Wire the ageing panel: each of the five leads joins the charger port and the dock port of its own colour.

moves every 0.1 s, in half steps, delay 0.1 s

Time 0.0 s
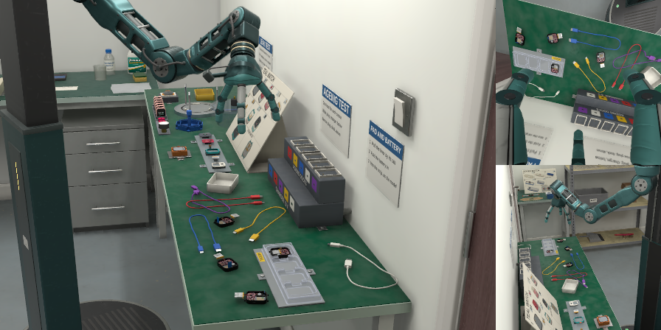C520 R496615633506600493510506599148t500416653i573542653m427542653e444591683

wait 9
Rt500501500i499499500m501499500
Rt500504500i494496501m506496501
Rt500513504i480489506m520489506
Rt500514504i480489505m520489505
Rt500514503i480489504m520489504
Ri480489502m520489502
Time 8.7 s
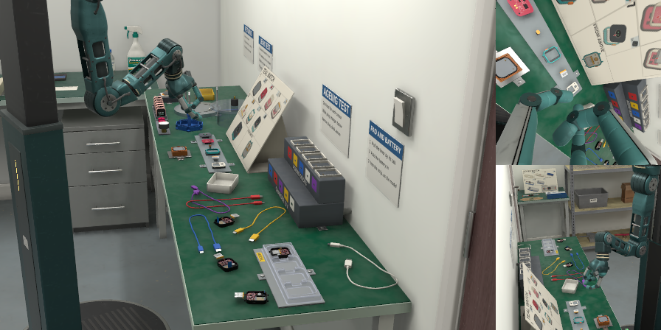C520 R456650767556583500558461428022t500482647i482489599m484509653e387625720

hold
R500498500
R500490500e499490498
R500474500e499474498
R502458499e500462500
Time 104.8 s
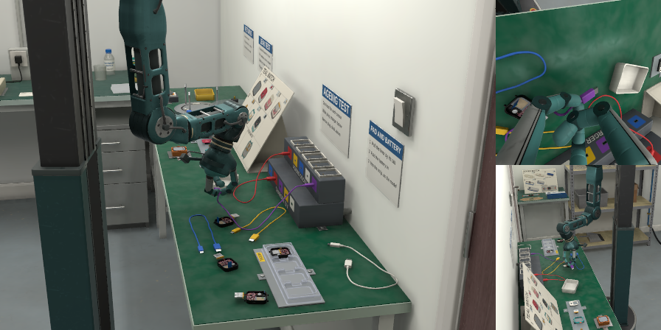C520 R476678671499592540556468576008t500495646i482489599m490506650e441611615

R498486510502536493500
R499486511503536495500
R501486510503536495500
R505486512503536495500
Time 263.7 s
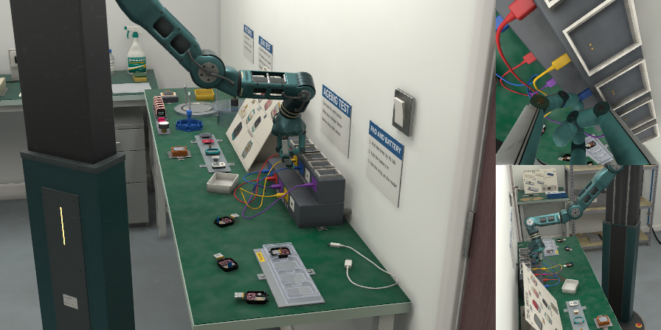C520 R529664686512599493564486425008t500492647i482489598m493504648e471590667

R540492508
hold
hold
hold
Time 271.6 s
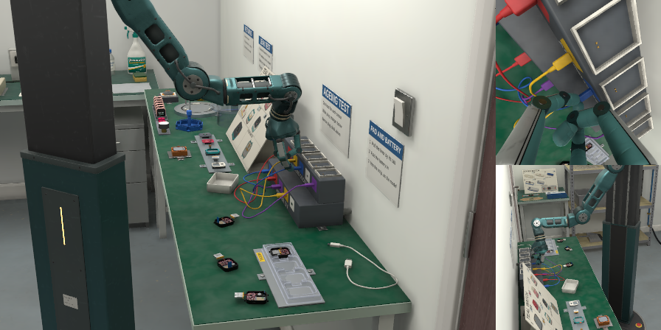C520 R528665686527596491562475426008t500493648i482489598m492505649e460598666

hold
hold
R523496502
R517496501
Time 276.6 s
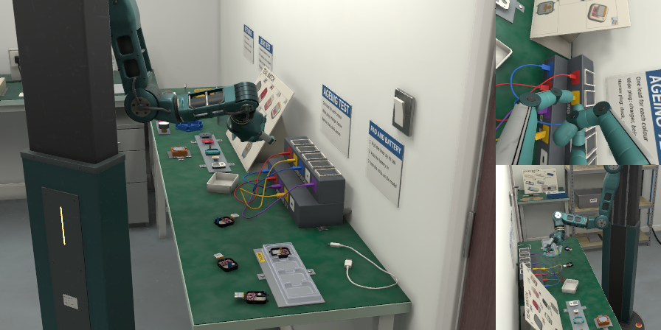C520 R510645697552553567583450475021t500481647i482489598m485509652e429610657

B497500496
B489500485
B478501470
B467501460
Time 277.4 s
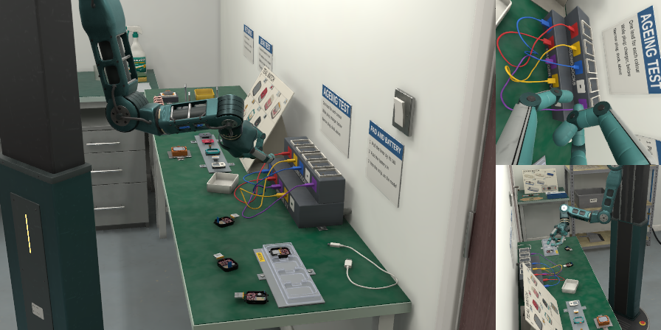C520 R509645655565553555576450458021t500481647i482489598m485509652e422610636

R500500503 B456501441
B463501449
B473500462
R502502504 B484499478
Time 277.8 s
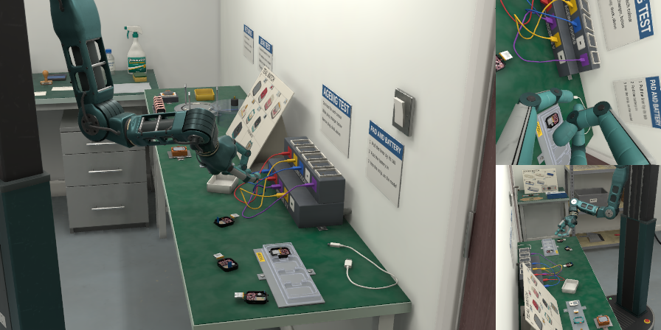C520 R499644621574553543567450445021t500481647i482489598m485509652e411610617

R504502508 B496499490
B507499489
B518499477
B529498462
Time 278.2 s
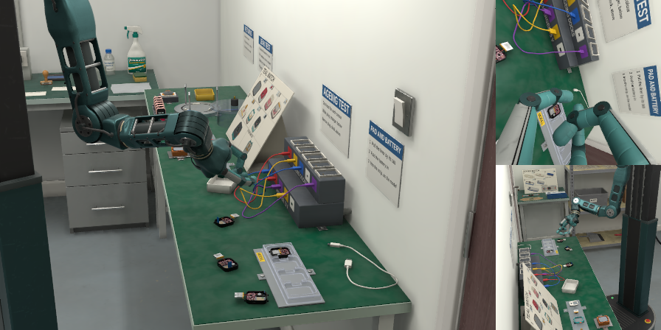C520 R499644618575553540565450443021t500481647i482489598m485509652e409610614

B539497449
B546496442
R504502500 B553496436
B559495431
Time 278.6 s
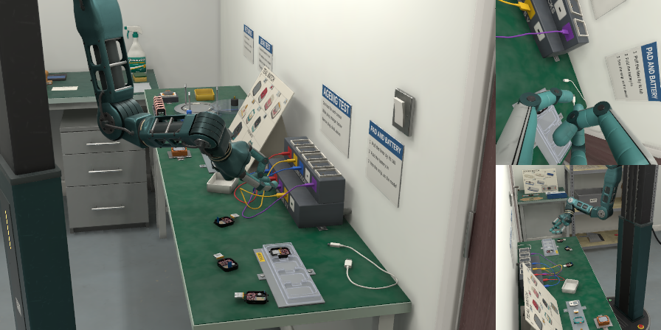C520 R514644609580553528556450434021t500481647i482489598m485509652e422610619

R503502499 B563495426
B564495425
B563495427
B561495428
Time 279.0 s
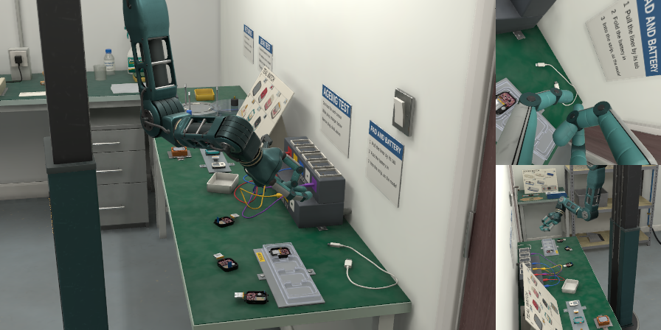C520 R534645594584553509540450423021t500481647i482489598m485509652e445610623

B557495433
B551496441
B544497451
B535498462
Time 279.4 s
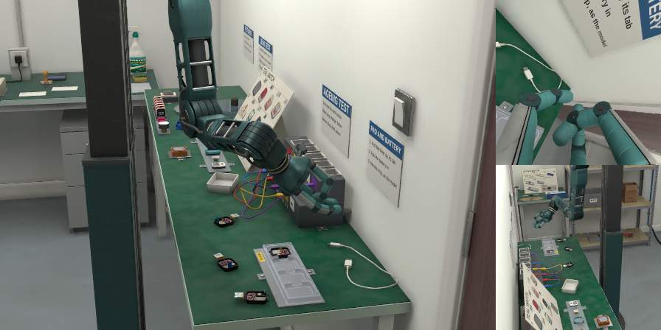C520 R548645576584553492524450417021t500481647i482489598m485509652e468610623

R496498500 B525498472
R496498502 B514498484
hold
hold
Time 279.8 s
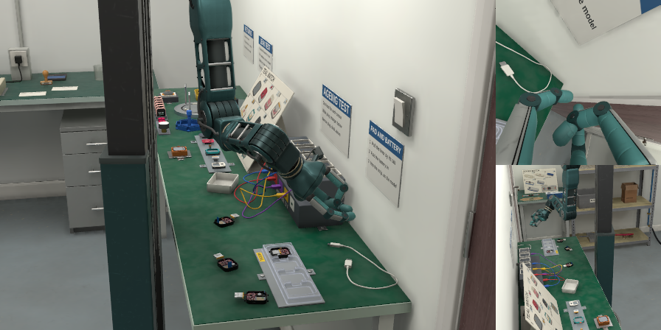C520 R554645569584553486518450415021t500482647i482489598m485509652e479610621

hold
hold
hold
hold
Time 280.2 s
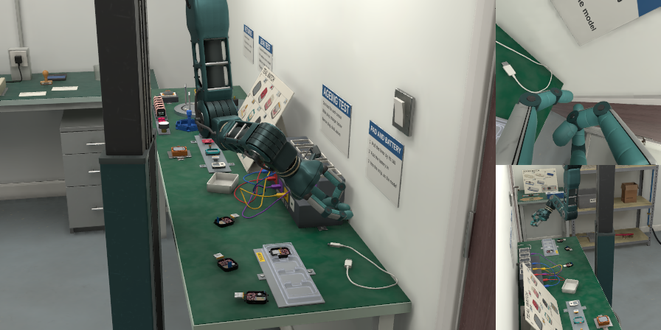C520 R552644569584553486517450415021t500482647i482489598m485509652e479610622

hold
hold
hold
hold
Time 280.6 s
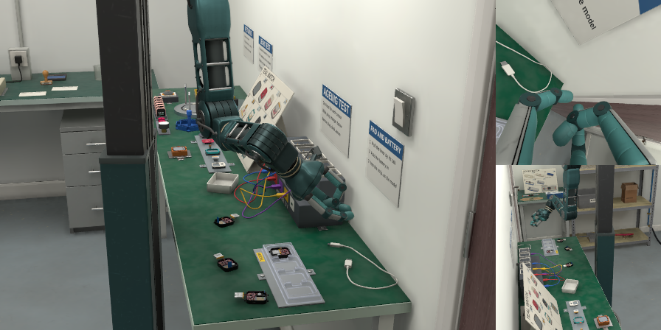C520 R553645569584553486517450415021t500482647i482489598m485509652e479610621

R502502502498498502500 B500500500
R502506502498496502500
R500508502498494502500
R500508504498492504500
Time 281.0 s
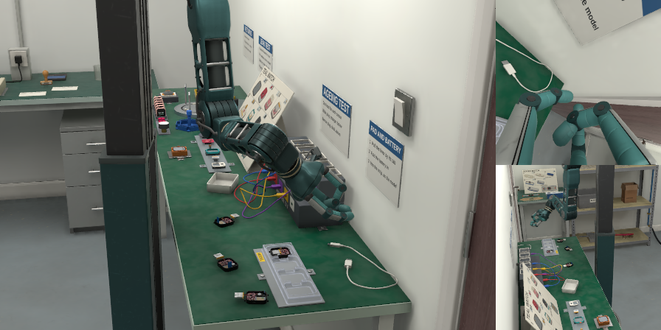C520 R553645569583554487519450416021t500482647i482489598m485509652e479610621

R500506504496492504500
R500508504496492504500
R500512506496490504500
R502512506496488504500
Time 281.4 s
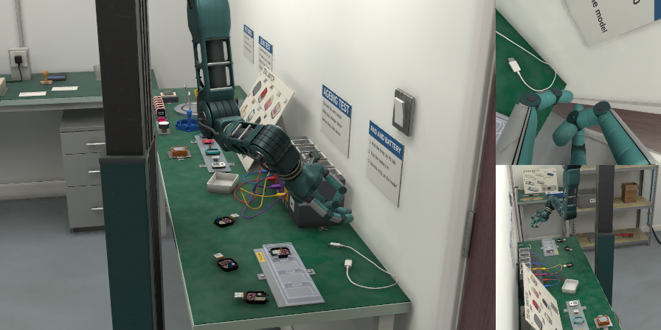C520 R553647570583556491526448419021t500482647i482489598m485509652e480610620

R500512506494488506500
R500514506495488508500
R501514508495486508500
R503516508493484509500
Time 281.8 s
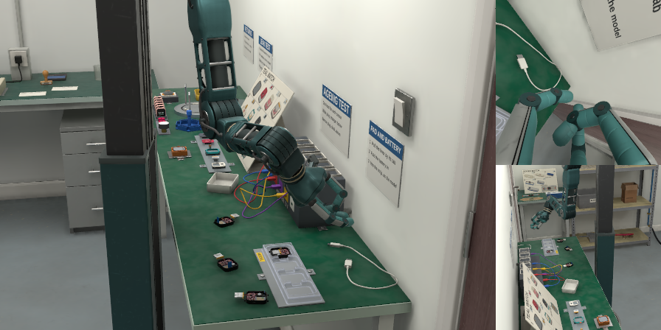C520 R553650572580559497536447423021t500482647i482489598m485509652e481610619

R503520508493482509500
R501522510493480509500
R501522512491476511500
R501524512491474513500
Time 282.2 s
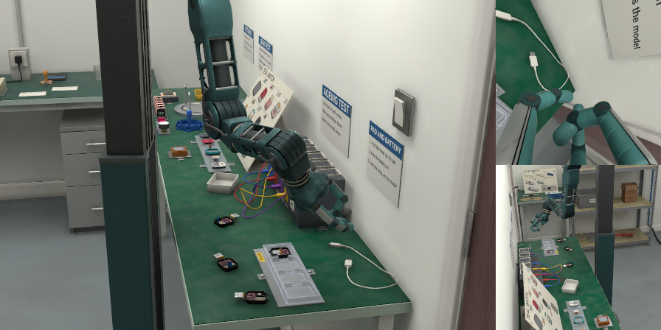C520 R553655574576564504550445433021t500482647i482489598m485509652e483609617

R501528514491472515500
R501528516489472515500
R503528516489470515500
R501530516489468517500
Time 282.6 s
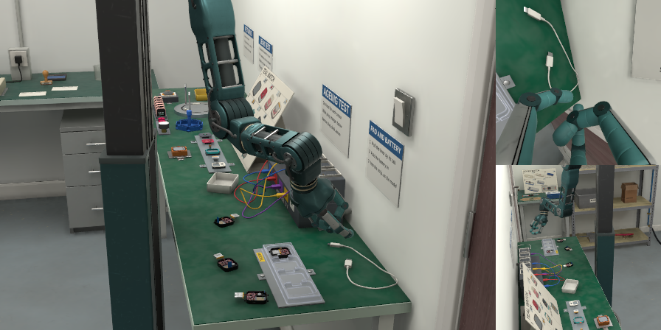C520 R553661578567573514568447449021t500482647i482489598m485509652e487608614

R501530514489468517500
R501528516489470515500
R501526514489472515500
R501526514489472515500
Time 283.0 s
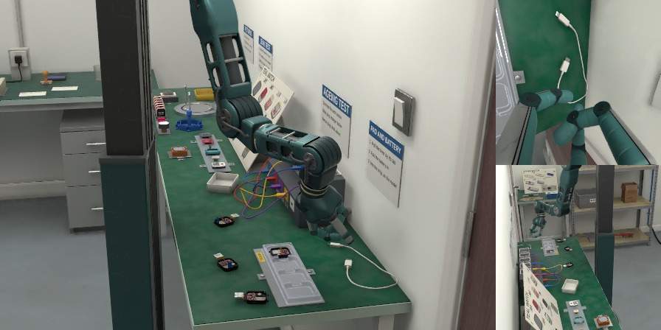C520 R553668581554581522583452472021t500482647i482489598m485509652e492606612

R501524512491474513500
R501522510493478513500
R499520510493480511500
R501518508493480509500
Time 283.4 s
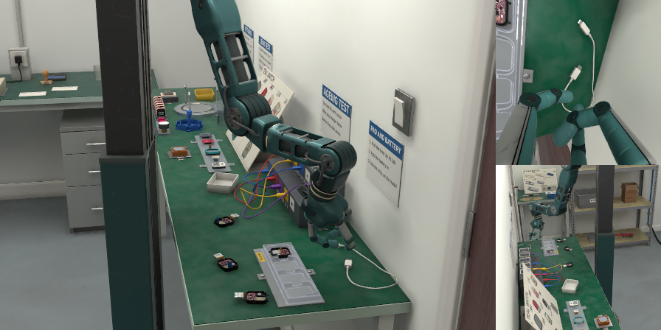C520 R553673584541587526591460491021t500482647i482489598m485509652e497605611

R501516508493482509500
R499516508495484508500
R499514508495486508500
R500512506494488506500
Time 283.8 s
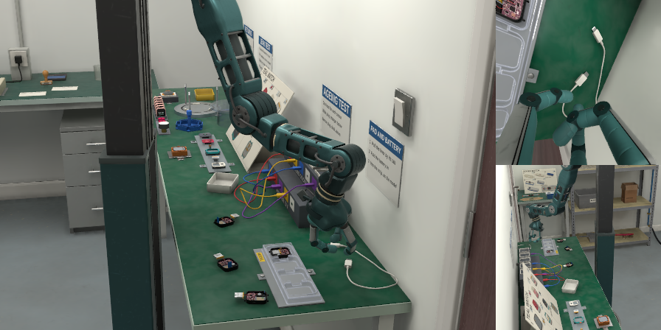C520 R552677585532591527594465505021t500482647i482489598m485509652e500604612

R500512504496488506500
R500512504496490506500
R498510504496490504500
R498508504496492504500
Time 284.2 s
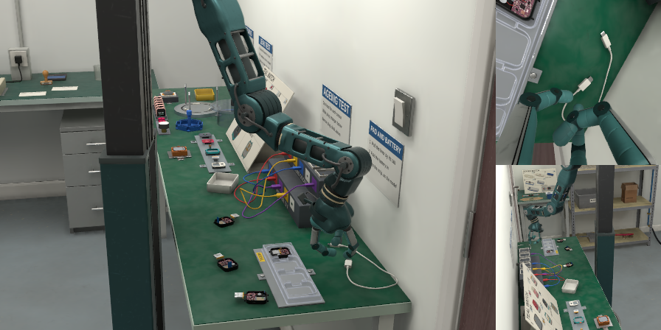C520 R552679586526593526594470514021t500482647i482489598m485509652e503603612

R500508504496492504500
R500506502498494502500
R500504502500496502500
hold
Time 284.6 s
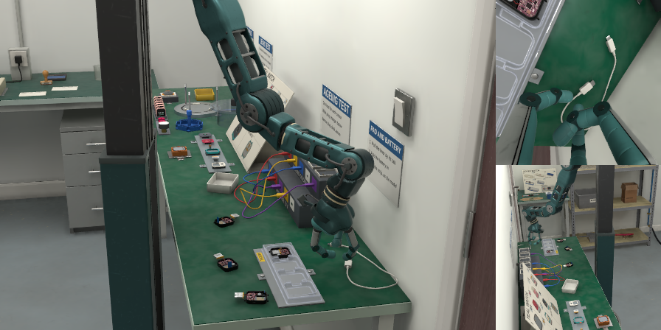C520 R552681587522594526594472519021t500482647i482489598m485509652e504602612

hold
hold
R508508505500496500500
R519518509500494500500
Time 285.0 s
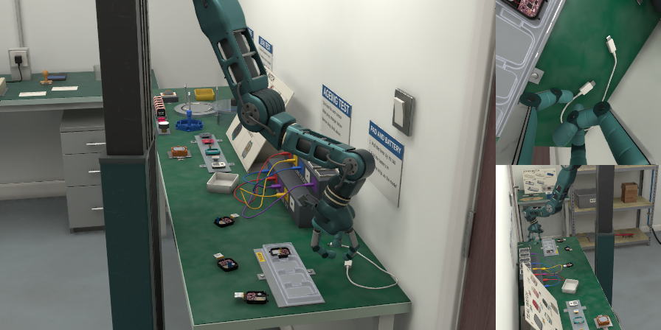C520 R552681587522594526594473520021t500482647i482489598m485509652e505602612

R525522508498492500500
R524522506498492500500
R514522505
R506522504
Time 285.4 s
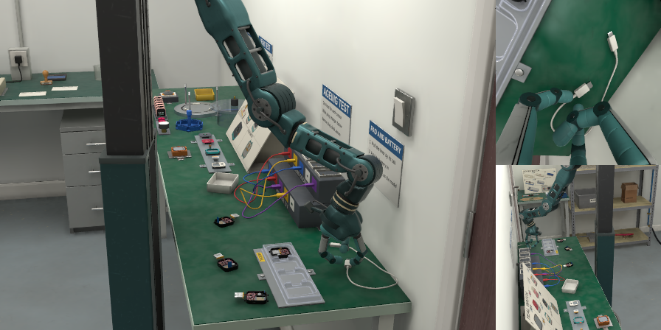C520 R557686589520594527593473525021t500482647i482489598m485509652e511599610

R500518502
R500516500
R500512500
R498510500m498501501
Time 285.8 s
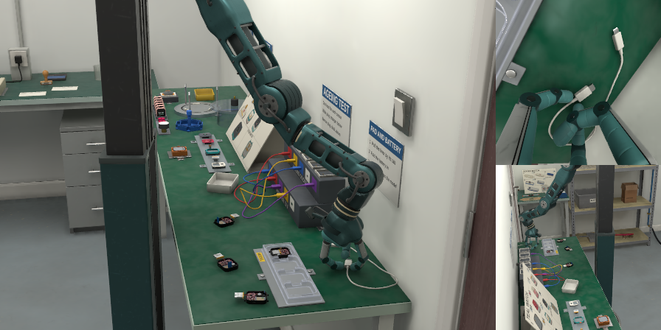C520 R558689589520594526593473525020t500482647i482489598m487508651e514596608

R496510502m495503503
Rm494504504
Rt500501499m493504505
Rt500503496
Rt500513497m498501504
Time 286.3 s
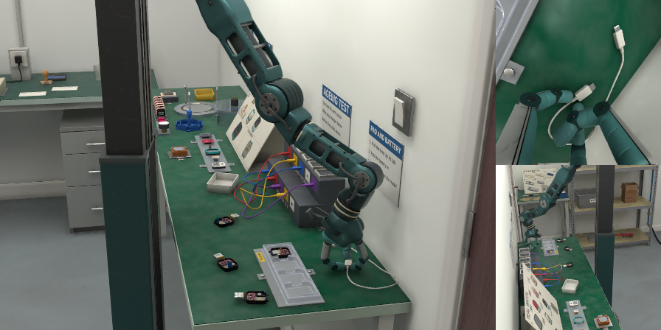C520 R558690589521594526593472526019t500482646i482489598m488507650e515595608

R494508504502500502500t500513500m515491492
Rt500509502m516491489
Rt500503502
Rt500504501m512493491
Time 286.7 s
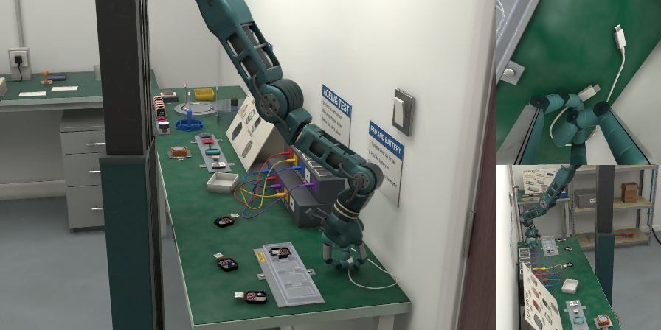C520 R558690589521594526593472525007t500494645i482489598m493504649e515595608

Rt500506498m513492490
Rt500508496m514492490
Rt500509493
Rt500508494
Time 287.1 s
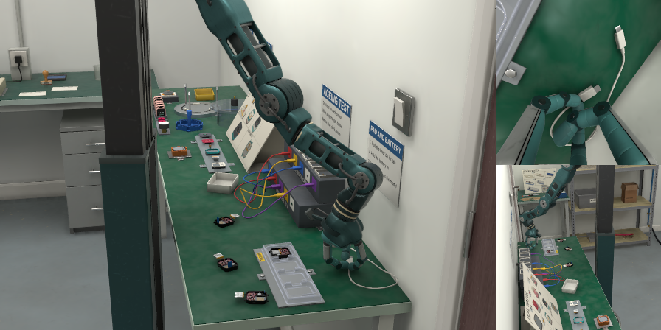C520 R557690589521594526593473525006t500495645i482489598m492504648e515595608

Rt500504497
R496504504t500500501
Rt500499502
Rt500499503
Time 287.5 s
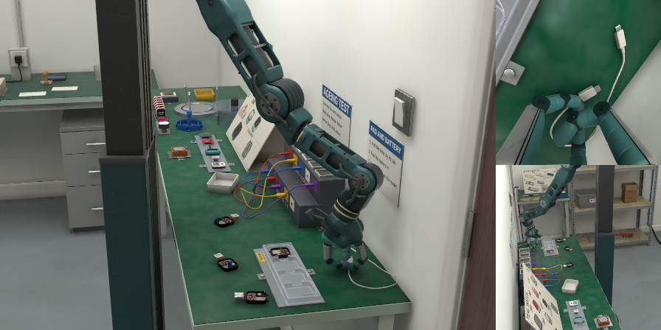C520 R558690589521594527593473525006t500495644i482489598m493504648e515595608

R496504504
R496500504t500499502
R496494504
R496486504
R498478502
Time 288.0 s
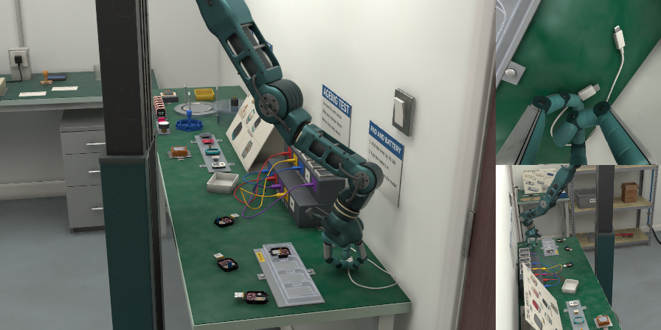C520 R557690589520594527593473525006t500494646i482489598m493504648e514596608

R498470500
R500464500
R500466500
R500472500
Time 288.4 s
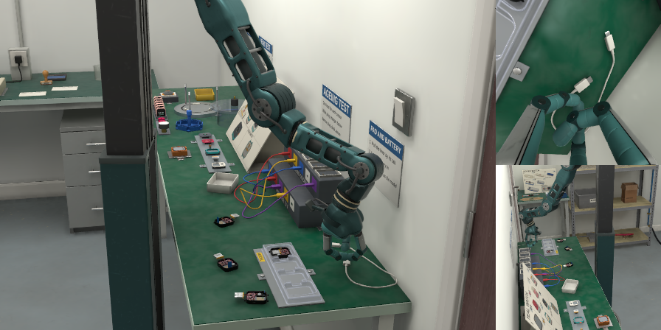C520 R557683589520594527593473525006t500494646i482489598m494504648e510599611

R500484500
hold
hold
hold
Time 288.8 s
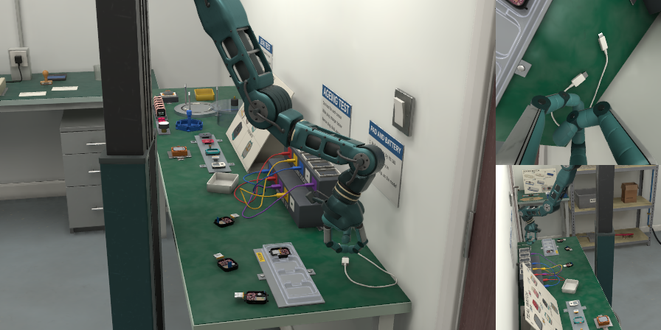C520 R557679589520594527593473525006t500494646i482489598m494504648e509600612

hold
hold
hold
hold
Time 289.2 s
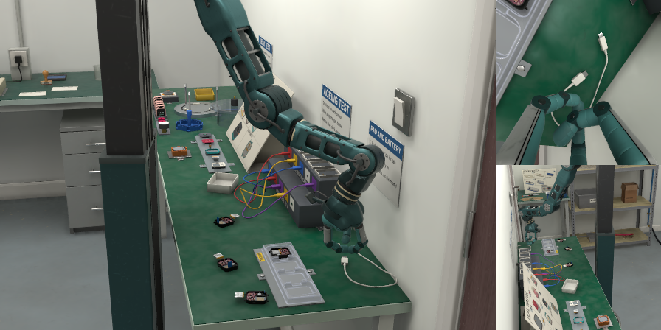C520 R557680589520594527593473525006t500494646i482489598m494504648e509600612

hold
hold
hold
Rt500497500m508495496
Rt500487501m493504504
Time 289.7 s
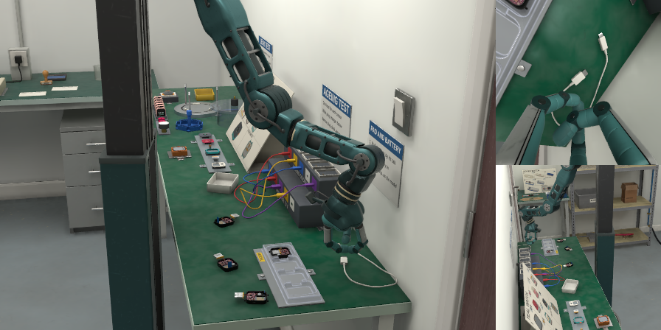C520 R557680589520594527593473525006t500494646i482489598m494504648e509600612

Rt500488500m491505504
hold
hold
hold
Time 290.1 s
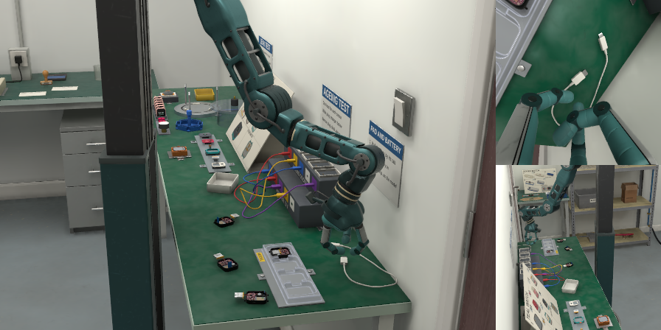C520 R557680589520594527593473525019t500482646i482489598m487507651e509600612

Rm499501501
hold
Rt500500501
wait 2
R496514506500496500500
R491528513500490500500
R489532517500488500500
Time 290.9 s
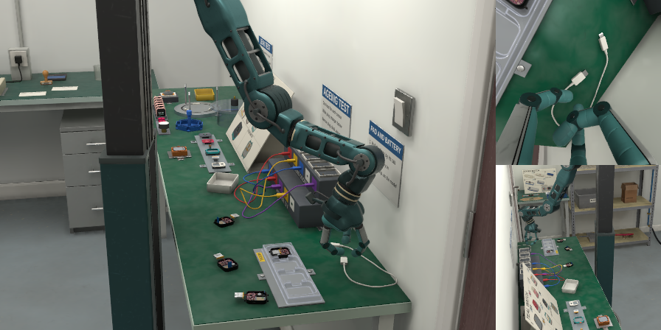C520 R557681590520594527593473526022t500481647i482489598m485509653e509600612

R493530515500488498500
R497528508
R500524504500498500500
R502520502
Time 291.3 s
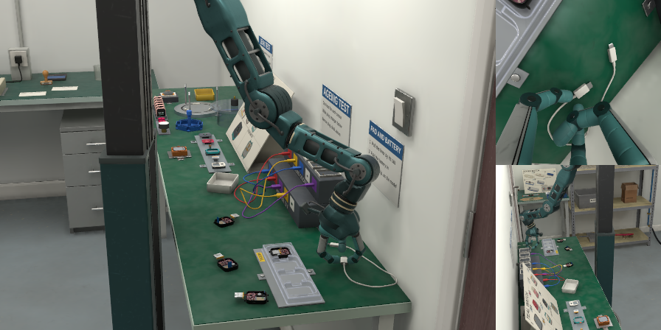C520 R555687593518594529590472533022t500481647i482489598m485509653e509600613

R502516500
R498514500
R494514502t500501499m495503503
Rt500502497m492505505
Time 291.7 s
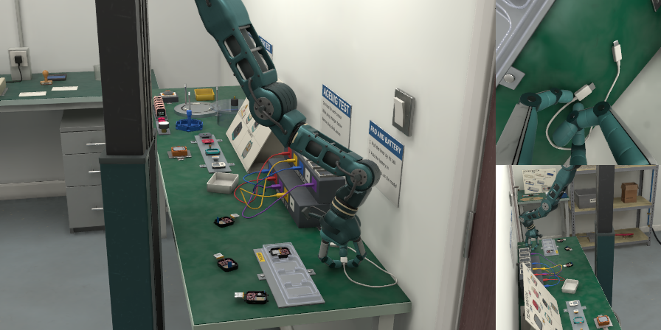C520 R556690592519594529590472534019t500482647i482489598m488507650e512598611

Rt500500497m491505505
Rt500501497m490506505
Rt500500501m488507506
Rt500500502
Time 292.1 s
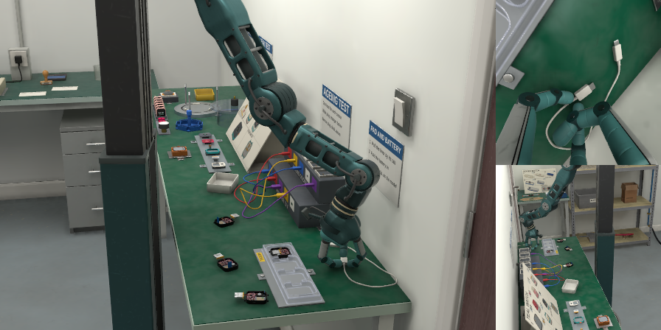C520 R556690592519594528590471534018t500483644i482489598m488507650e512598611

R492510503t500499503m487508506
R494508502m486508506
R494508502t500499501
hold
Rm488507505
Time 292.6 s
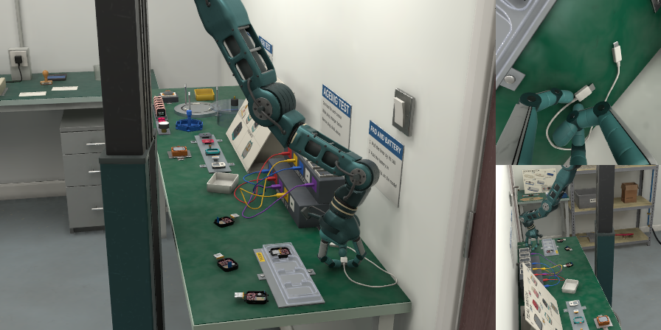C520 R556690593519594528590472534020t500482647i482489598m486508651e511599612

Rm489506505
R498508500t500511500m495503504
Rt500513500m514492494
Rt500511500m515492493
Rt500504500
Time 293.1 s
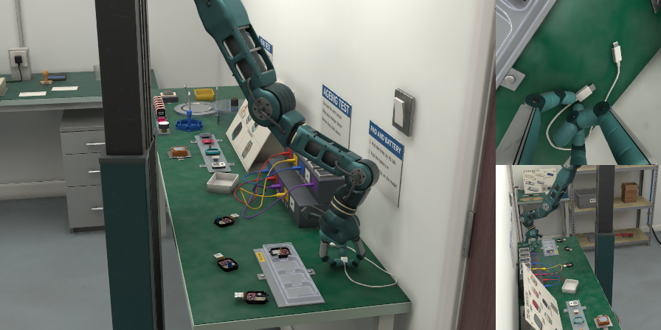C520 R556690592519594528590472534014t500490647i482489598m487508651e511599612

Rt500503499m509495495
Rt500505495m509495494
Rm510494494
Rt500504496m511494494
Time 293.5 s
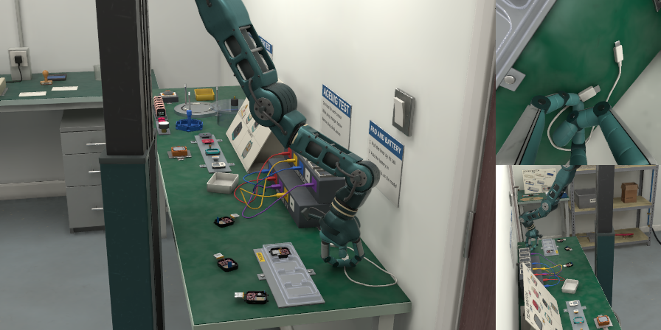C520 R556690592518594529590472534007t500493647i482489598m493504648e512599611

Rt500506495m511494494
Rt500508494m511493493
Rt500510493m512493493
hold
